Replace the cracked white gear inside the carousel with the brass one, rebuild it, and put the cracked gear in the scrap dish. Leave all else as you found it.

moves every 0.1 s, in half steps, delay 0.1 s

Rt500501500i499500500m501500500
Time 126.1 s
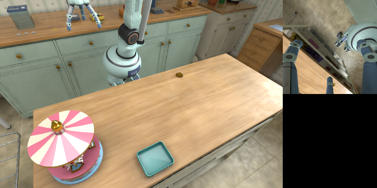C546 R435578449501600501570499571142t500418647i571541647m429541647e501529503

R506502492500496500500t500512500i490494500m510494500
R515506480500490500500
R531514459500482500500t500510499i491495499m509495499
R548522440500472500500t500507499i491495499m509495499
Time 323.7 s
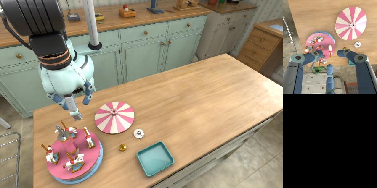C546 R460588322499600500600501490043t500471647i526515647m474515647e418508397

R543528562501464498500
R540528563503464499500
R540530563502466501500
R540534563500466500500
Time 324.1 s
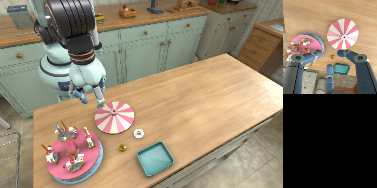C546 R468595336500600500599500517043t500471647i526515647m474515647e419505402

R538550558501468498500
R533568549503472499500
R519584530502482501500
R508586512
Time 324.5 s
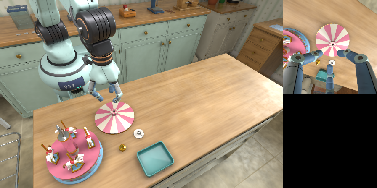C546 R476603347500600500593500537043t500471647i526515647m474515647e422505405

R503570503
R500544500
R500520500
hold
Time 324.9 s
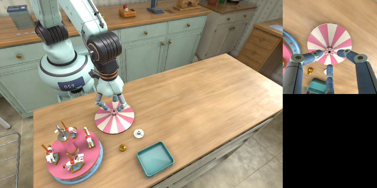C546 R478620350499600501591501542043t500471647i526515647m474515647e427509401

hold
hold
R498510499
R498522499
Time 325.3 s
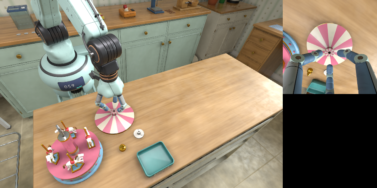C546 R478621350499600501591500542043t500471647i526515647m474515647e427509401

R498534499501498498500
R500538500
R500530500498500499500
R500520500
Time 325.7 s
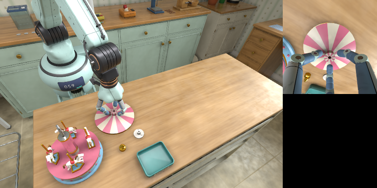C546 R478628350500600501590500543043t500471647i526515647m474515647e429512398

R500510500
hold
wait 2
Rt500506500i496497500m504498500
hold
